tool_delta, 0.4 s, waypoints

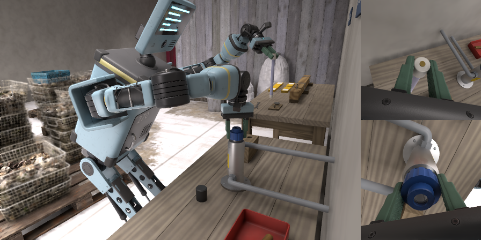R 196 351 855, 0 100 -1, -100 0 -1, 51. L 439 90 1184, 37 58 -73, -89 1 -45, 21. Base. Camera 566, -2 31 95, 100 5 0

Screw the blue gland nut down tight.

R500500500501500523514 L501500499500500500494 B500500500
